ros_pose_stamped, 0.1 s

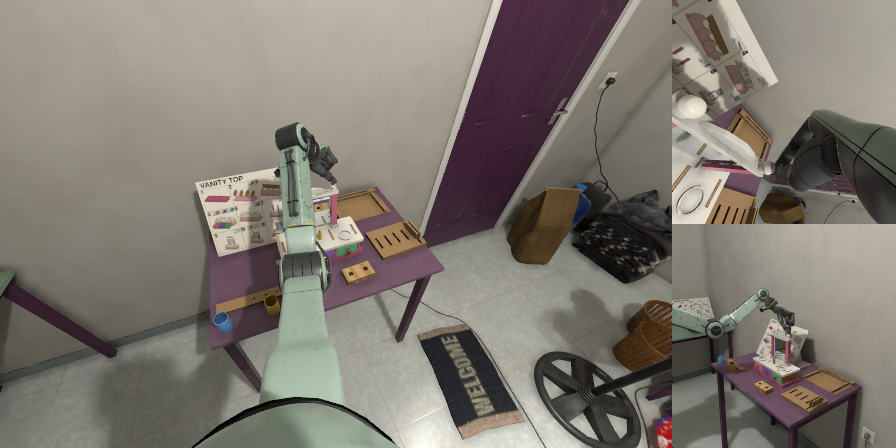R 797 -318 313, -17 -53 -83, 96 -29 -1, 0, tips 18 50 148, 23 61 150, 8 54 76, -13 52 68. Base. Head -23 43. Camera 107 -33 804, 67 -29 -69, -40 -92 0
pose: {position: {x: 0.7971, y: -0.3181, z: 0.3128}, orientation: {x: 0.768, y: 0.570, z: -0.237, w: 0.168}}
gripper: {position: 0.0000}
thumb: {thumb_x: 0.0175, thumb_y: 0.0500, thumb_z: 0.1479}
index: {index_x: 0.0226, index_y: 0.0612, index_z: 0.1500}
middle: {middle_x: 0.0083, middle_y: 0.0538, middle_z: 0.0757}
ring: {ring_x: -0.0135, ring_y: 0.0521, ring_z: 0.0677}
base: {forward: 0.0000, left: 0.0000, turn_left: 0.000}
head: {pan: -0.409, tilt: 0.759}

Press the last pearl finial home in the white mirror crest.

pose: {position: {x: 0.7962, y: -0.3179, z: 0.3143}, orientation: {x: 0.768, y: 0.570, z: -0.237, w: 0.168}}
thumb: {thumb_x: 0.0230, thumb_y: 0.0787, thumb_z: 0.1353}
index: {index_x: 0.0284, index_y: 0.0310, index_z: 0.1348}
middle: {middle_x: 0.0083, middle_y: 0.0539, middle_z: 0.0756}
ring: {ring_x: -0.0135, ring_y: 0.0516, ring_z: 0.0676}
head: {pan: -0.409, tilt: 0.761}
